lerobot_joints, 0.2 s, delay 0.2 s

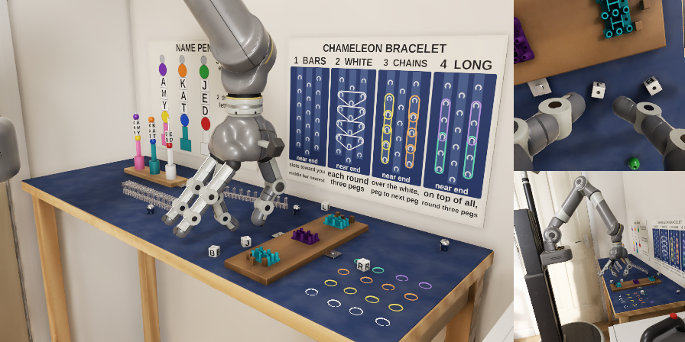R joints 1 38 -38 121 31 41 125, 436 -253 54, 0 0 -100, -91 42 0, 26, tips 0 -26 176, 30 125 157, 0 23 178, -30 122 159. Torso joints 762. Base. Camera -156 -706 336, 78 57 -26, 59 -81 0
{"j1.pos": 1.1, "j2.pos": 37.6, "j3.pos": -38.4, "j4.pos": 121.0, "j5.pos": 30.8, "j6.pos": 41.1, "j7.pos": 125.5, "grip.pos": 17, "thumb_x.pos": 0.0, "thumb_y.pos": -26.2, "thumb_z.pos": 175.9, "index_x.pos": 30.3, "index_y.pos": 124.6, "index_z.pos": 157.1, "middle_x.pos": 0.0, "middle_y.pos": 23.1, "middle_z.pos": 178.1, "ring_x.pos": -30.3, "ring_y.pos": 122.4, "ring_z.pos": 159.1, "t1.pos": 761.7, "forward.pos": 0.0, "left.pos": 0.0, "turn_left.pos": 0.0}

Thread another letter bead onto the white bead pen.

{"j1.pos": 2.5, "j2.pos": 39.1, "j3.pos": -36.7, "j4.pos": 120.9, "j5.pos": 33.3, "j6.pos": 39.2, "j7.pos": 124.2, "grip.pos": 17, "thumb_x.pos": 0.0, "thumb_y.pos": -26.0, "thumb_z.pos": 176.0, "index_x.pos": 30.3, "index_y.pos": 124.6, "index_z.pos": 157.3, "middle_x.pos": 0.0, "middle_y.pos": 23.1, "middle_z.pos": 178.3, "ring_x.pos": -30.3, "ring_y.pos": 125.6, "ring_z.pos": 156.0, "t1.pos": 761.7, "forward.pos": 0.0, "left.pos": 0.0, "turn_left.pos": 0.0}
